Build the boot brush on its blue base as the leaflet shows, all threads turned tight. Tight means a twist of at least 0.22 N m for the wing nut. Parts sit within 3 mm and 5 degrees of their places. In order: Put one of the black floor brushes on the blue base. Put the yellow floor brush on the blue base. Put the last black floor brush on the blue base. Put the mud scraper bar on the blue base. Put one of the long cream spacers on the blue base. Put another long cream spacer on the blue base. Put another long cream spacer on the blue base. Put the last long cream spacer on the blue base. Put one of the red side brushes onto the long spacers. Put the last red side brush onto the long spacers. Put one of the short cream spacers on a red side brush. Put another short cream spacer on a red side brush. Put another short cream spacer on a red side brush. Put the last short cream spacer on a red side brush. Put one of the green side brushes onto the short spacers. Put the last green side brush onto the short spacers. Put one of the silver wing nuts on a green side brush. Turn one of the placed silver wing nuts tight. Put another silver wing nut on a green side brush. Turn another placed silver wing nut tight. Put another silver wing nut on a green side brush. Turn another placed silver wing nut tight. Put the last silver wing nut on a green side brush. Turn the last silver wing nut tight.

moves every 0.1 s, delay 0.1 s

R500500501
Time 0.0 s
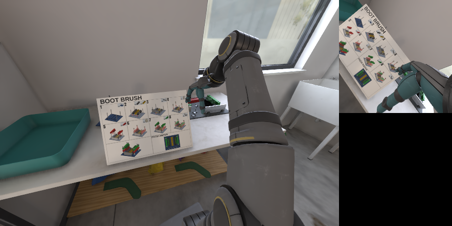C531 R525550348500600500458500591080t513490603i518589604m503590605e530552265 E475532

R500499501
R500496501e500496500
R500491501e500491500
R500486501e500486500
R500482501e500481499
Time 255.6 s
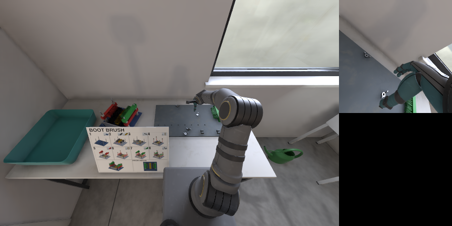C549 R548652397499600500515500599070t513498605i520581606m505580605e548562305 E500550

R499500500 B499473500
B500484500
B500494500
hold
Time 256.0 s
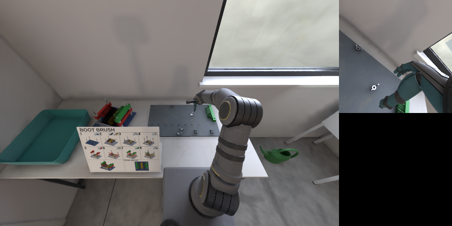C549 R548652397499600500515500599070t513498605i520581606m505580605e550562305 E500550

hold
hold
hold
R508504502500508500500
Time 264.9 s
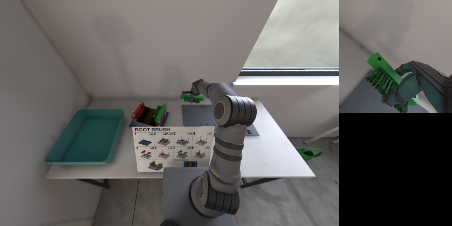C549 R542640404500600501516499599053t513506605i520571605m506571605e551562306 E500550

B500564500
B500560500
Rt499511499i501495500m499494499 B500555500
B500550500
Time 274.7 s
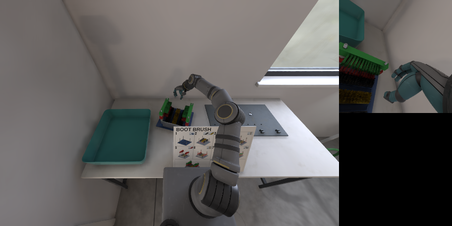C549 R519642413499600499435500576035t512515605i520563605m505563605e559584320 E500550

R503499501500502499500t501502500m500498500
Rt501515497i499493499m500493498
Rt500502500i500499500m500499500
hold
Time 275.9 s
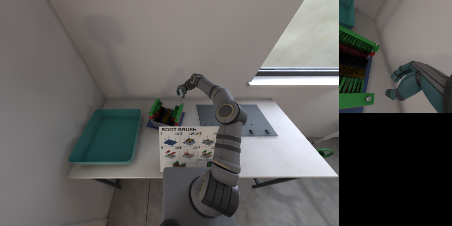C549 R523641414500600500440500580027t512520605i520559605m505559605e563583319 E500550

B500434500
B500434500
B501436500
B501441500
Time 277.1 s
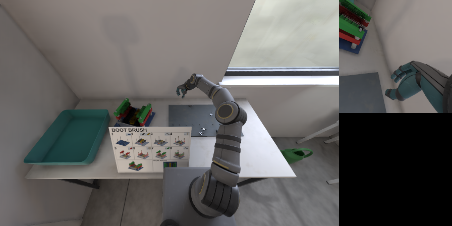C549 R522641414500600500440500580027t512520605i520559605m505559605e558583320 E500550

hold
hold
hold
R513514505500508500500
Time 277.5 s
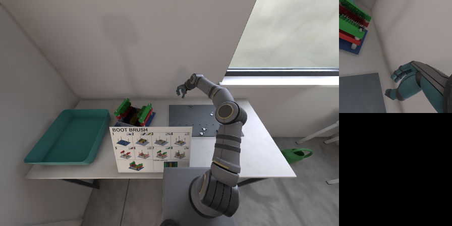C549 R522641414500600500440500580027t512520605i520559605m505559605e559583320 E500550

R526529511500516500500
R537542517500523500500
R541547519500526500500
R543550520500528500500
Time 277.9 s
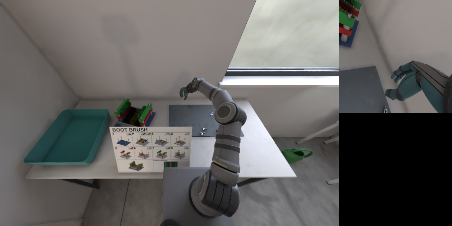C549 R530650418500600500454500589027t512520605i520559605m505559605e559585321 E500550

R543549519501528500500
R538542517501524500500
R531534513501520499500
R519520508500512499500
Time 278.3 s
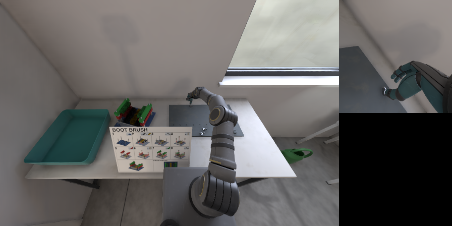C549 R545668424499600500487500599027t512520605i520559605m505559605e556595325 E500550

R508509504
hold
hold
hold
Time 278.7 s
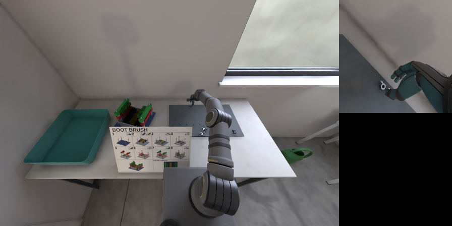C549 R550673427500600500497500600027t512520605i520559605m505559605e554600327 E500550

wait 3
R498509499500502500500
R497519499501503501500
R496524499
R498521500
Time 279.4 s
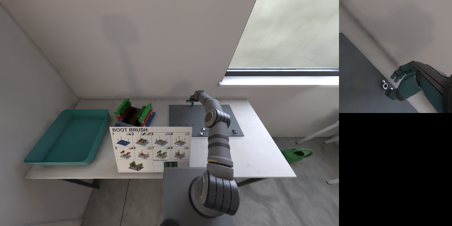C549 R549677426500600500499500600027t512520605i520559605m505559605e553602327 E500550

R500513500
R501506500
hold
hold
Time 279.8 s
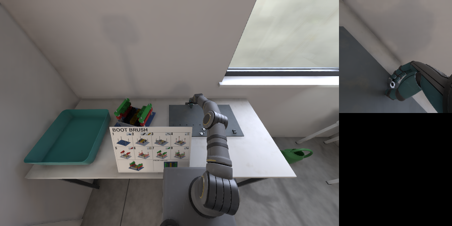C549 R549682427499600501500499600027t513519605i520559605m505559605e553605328 E500550

Rt500504500i500497500m500497500
Rt500506500i500495500m500495500
Ri500495500m500495500
Rt500506500i500495500m500495500
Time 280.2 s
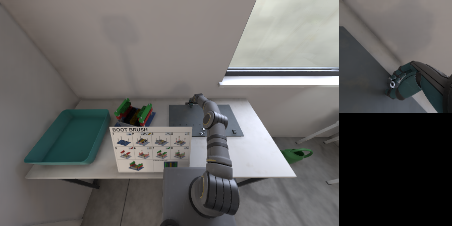C549 R549682427499600500500500600022t513521605i520555605m505556605e553605328 E500550

Rt500507500i500495500m500495500
Ri500495500m500495500
Rt500508499i500495500m500495500
Rt500507498i500498499m500498499
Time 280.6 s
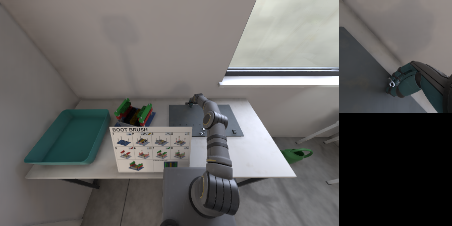C549 R549682427499600500500500600012t513525605i520550606m505550605e553605328 E500550

Rt501510497i499497499m500497499
Rt501511496i499496498m500497498
Rt501510497m500496498
hold
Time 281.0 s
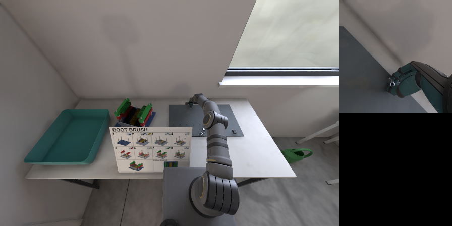C549 R549682427499600500500500600009t513528605i520549605m506550605e553605328 E500550

hold
R498491498
R493482495500501500500
R481474489t500508498i499497499
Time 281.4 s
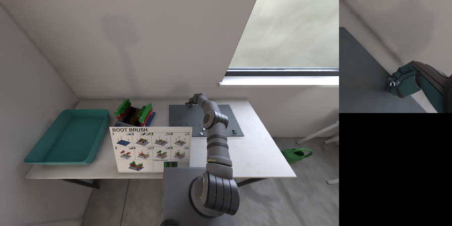C549 R548681426499600500500500600009t513527604i520548605m506550605e553604327 E500550

R467474482500502500500t500507499m499497499
R455476475499503500500
R448478470499504500500t501507498
R445479467500504500500t501508497m500496498
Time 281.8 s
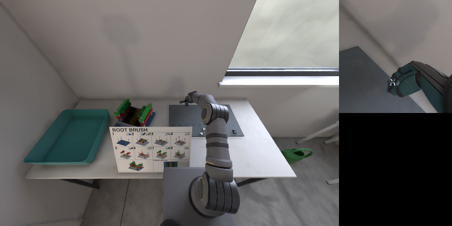C549 R535672419499600500503500600009t512527605i520549605m505550605e547589325 E500550

R444479467500504500500t501509497i500497499
R444480467500503500500i500496499m500495498
R443480467499503500500
R443480467499504500500e464480473
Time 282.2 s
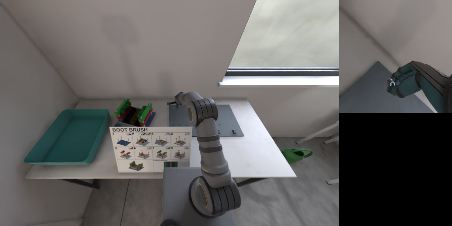C549 R515664407499600501508499600009t513528605i520548605m505550605e530575317 E500550

R443479467499504500500
R444479467500504499500
R444480467500503499500
R443480467500503500500
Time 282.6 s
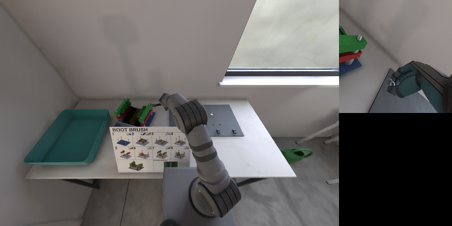C549 R493656395500600501513499599009t513528605i520548605m505550605e517568307 E500550

R443480468499504500500
R444479468499504500500
R445480468500504500500
R448482469500503500500
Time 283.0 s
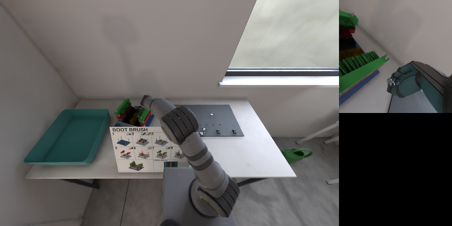C549 R472649383500600500517500598009t513528605i520548605m505550605e508566298 E500550

R452486472500503500500
R463496479
R474506485
R487509492
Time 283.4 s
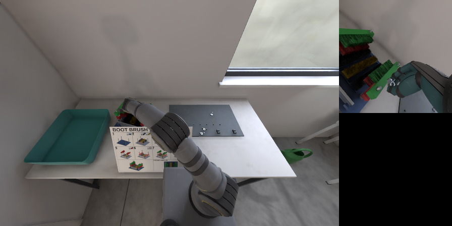C549 R455645373500600500521499598009t513528605i520548605m505550605e502568293 E500550

hold
hold
R501499500500501501500
hold
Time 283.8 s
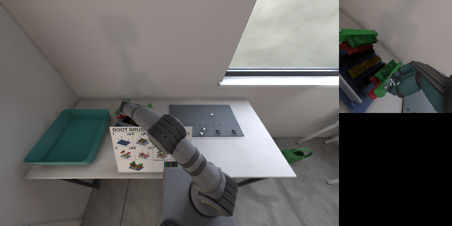C549 R453647372500600500521500598009t513528605i520548605m505550605e500570292 E500550

hold
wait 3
R501501501500499501500
R502502502499500502500
R502503502
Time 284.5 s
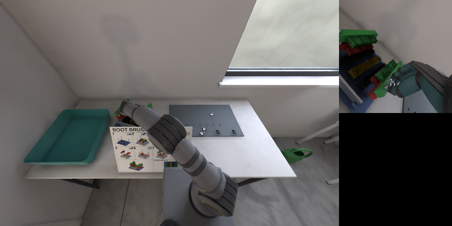C549 R453647372499600500521500598009t513528605i520548605m505550605e500569292 E500550

R501504501
R501505500
R501506500
R501506500
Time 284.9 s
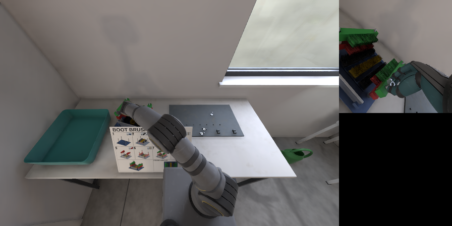C549 R453649372498600500522501598009t513528605i520548605m505550605e500570293 E500550

R501505500
R501503500
hold
hold
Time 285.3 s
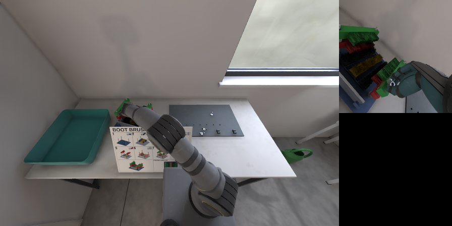C549 R453651372498600500521501598009t513528605i520548605m505550605e499571293 E500550

hold
R501501501
R501503501t502508498
hold
R501501501
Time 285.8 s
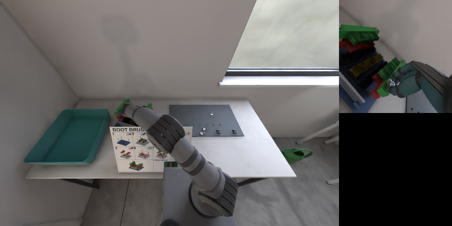C549 R453652372498600500521501598008t513527605i520548605m505549605e499571293 E500550

R501501500
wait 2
R501500501500500499500t501507498i499498499m500497498
R501499501500500498500t500502500i500499500m500499500
R500498501t500499500i500501500m500501500
R498498500500500499500t500499500i500501500m500501500
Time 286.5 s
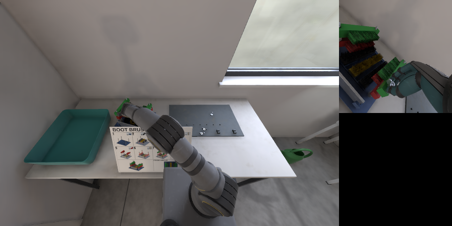C549 R453652372500600500522500598010t513526605i520548605m505549605e499571293 E500550

R492498501t500499500i500502500m500502500
R487498503t500498500i500503500m500503500
R485499510t500495500i500507500m500506500
R486498518t500490499i500512500m500512499
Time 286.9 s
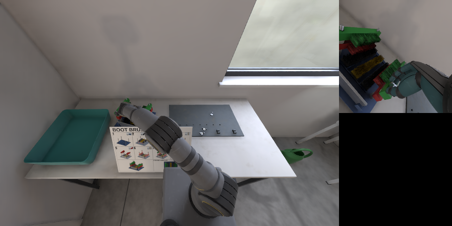C549 R449651373500600500521500598015t513524605i520551605m505552605e497573294 E500550

R493499525i500512500m500511500
R502499527
R512499522t500497500
R518499516
